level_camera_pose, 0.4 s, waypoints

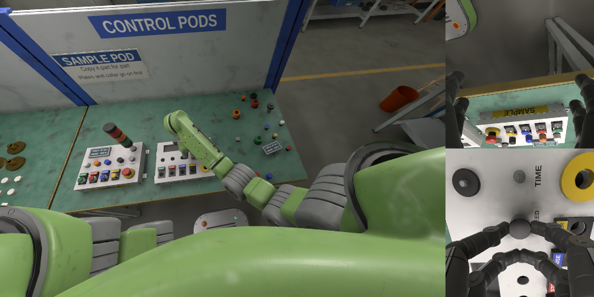R -165 688 338, 0 100 0, 14 0 -99, 20, tips 18 -17 146, 18 18 146, -18 5 142, -18 -5 141. L -585 643 -47, 3 95 32, -99 0 10, 126, tips 18 74 147, 18 -74 147, -18 -74 147, -18 74 147. Base. Head -10 62. Camera 768, 0 88 47, 100 0 0
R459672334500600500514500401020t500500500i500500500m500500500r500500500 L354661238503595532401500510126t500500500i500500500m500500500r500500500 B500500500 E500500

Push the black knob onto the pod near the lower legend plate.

R459673334500600500514500401004t500526487i500460478m500477486r500523485
